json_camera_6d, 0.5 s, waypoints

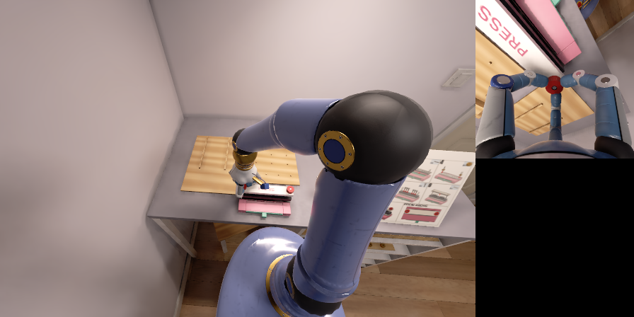R 20 110 690, -1 62 78, -96 22 -18, 22, tips 0 -20 133, 16 9 132, -15 11 133. Base. Head 5 52. Camera 704, 0 -62 -78
{"arm": {"position": [0.020, 0.110, 0.690], "rotation": [0.280, 0.754, -0.594, -0.960, 0.216, -0.178], "gripper": 0.022, "thumb": [0.000, -0.020, 0.133], "index": [0.016, 0.009, 0.132], "middle": [-0.015, 0.011, 0.133]}, "base": [0.000, 0.000, 0.000], "head": [0.079, 0.902]}

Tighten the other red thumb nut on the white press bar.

{"arm": {"position": [0.020, 0.110, 0.690], "rotation": [0.277, 0.754, -0.596, -0.961, 0.213, -0.177], "gripper": 0.054, "thumb": [0.000, -0.035, 0.137], "index": [0.032, 0.018, 0.138], "middle": [-0.032, 0.019, 0.138]}, "base": [0.000, 0.000, 0.000], "head": [0.079, 0.900]}
